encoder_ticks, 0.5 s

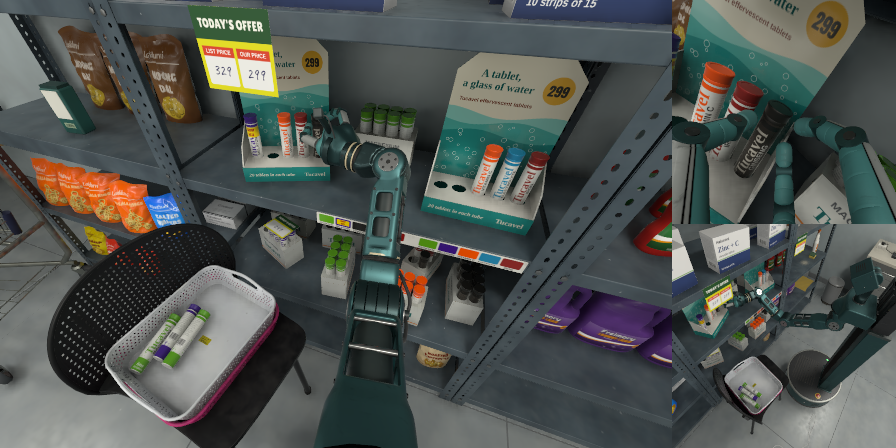R joints 2 55 71 75 -72 40, 791 148 542, 90 43 -2, 43 -90 -1, 37, tips 0 -41 152, 19 11 153, -16 9 152. Torso joints 310. Base. Head 9 43. Camera 113 13 851, 73 12 -68, 16 -99 0
2066,2677,2858,2904,1230,2505,37,0,-41,152,19,11,153,-16,9,152,310,0,0,2048,2153,2532

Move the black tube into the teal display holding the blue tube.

2063,2726,2741,2944,1251,2445,36,0,-40,152,18,11,153,-15,9,152,310,0,0,2048,2152,2532
